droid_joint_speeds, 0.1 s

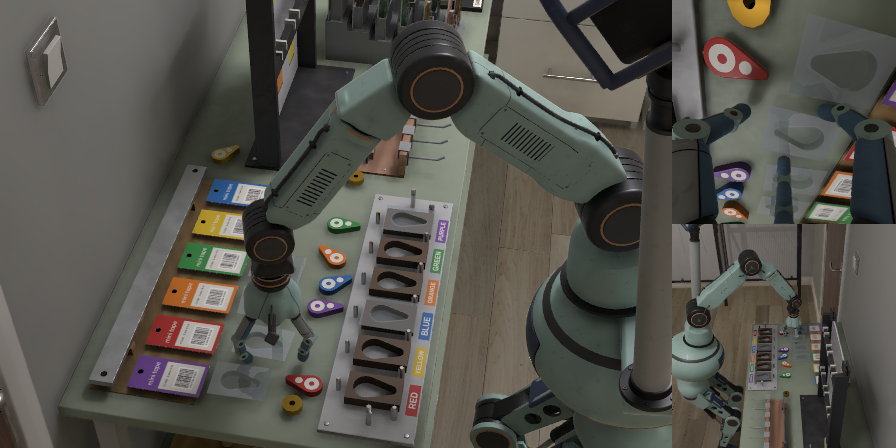R joints -16 36 101 -4 34 36, 467 138 824, 0 0 -100, 96 -29 0, 85, tips 0 -50 147, 44 25 147, -44 25 147. Torso joints 255. Base. Camera 163 1198 2121, 14 -72 -68, -98 -18 0

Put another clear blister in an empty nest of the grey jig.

[0.00, 0.01, 0.00, 0.00, -0.01, 0.00, 0.40, 0.000, 0.000, 0.000, 0.000, 0.000, 0.000, 0.000, 0.000, 0.000, 0.000, 0.000, 0.000, 0.00]
